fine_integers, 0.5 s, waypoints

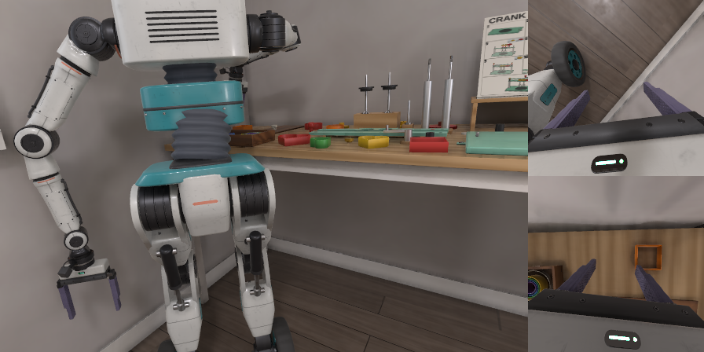R 625 -157 912, 23 17 -96, 57 -82 -1, 93. L 40 401 361, 0 0 -100, 0 100 0, 128. Base. Camera -868 -26 988, 95 -17 -26, -20 -98 -7
62470,-15693,91182,-28815,-8980,-4195,9312,4045,40079,36077,-23,31414,0,12800,0,0,0

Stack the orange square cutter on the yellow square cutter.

71104,-21397,89595,-27261,-10645,-5912,9311,4037,40058,36075,-21,31412,-1,12800,-15,6,-2
